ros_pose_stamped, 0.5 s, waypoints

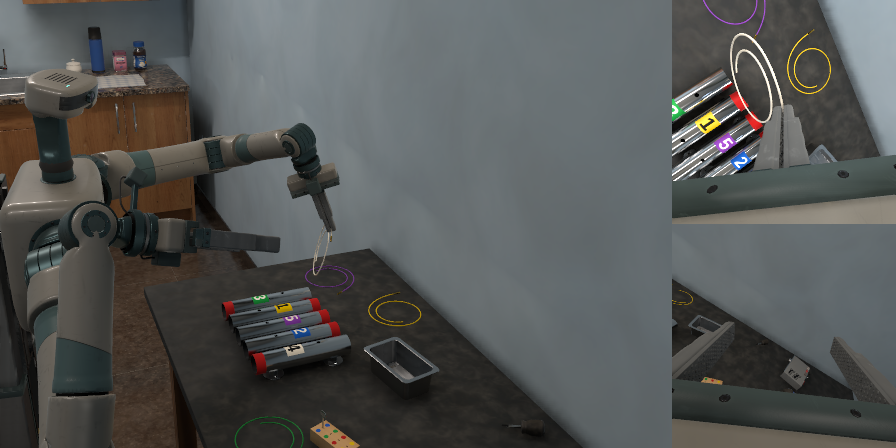R 394 -428 575, 92 25 -29, 35 -86 37, 128. L 684 252 287, 34 1 -94, 92 -21 33, 1. Base. Camera 270 -1503 1085, 22 89 -40, 97 -23 2
right_pose: {position: {x: 0.3935, y: -0.4283, z: 0.5749}, orientation: {x: 0.761, y: 0.260, z: 0.594, w: 0.037}}
right_gripper: {position: 0.1280}
left_pose: {position: {x: 0.6844, y: 0.2524, z: 0.2867}, orientation: {x: 0.765, y: 0.621, z: 0.136, w: 0.106}}
left_gripper: {position: 0.0012}
base: {forward: 0.0000, left: 0.0000, turn_left: 0.000}

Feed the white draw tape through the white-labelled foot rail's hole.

right_pose: {position: {x: 0.3935, y: -0.4286, z: 0.5749}, orientation: {x: 0.760, y: 0.260, z: 0.594, w: 0.037}}
left_pose: {position: {x: 0.6646, y: 0.1918, z: 0.2870}, orientation: {x: 0.880, y: 0.444, z: 0.144, w: 0.090}}
left_gripper: {position: 0.0003}
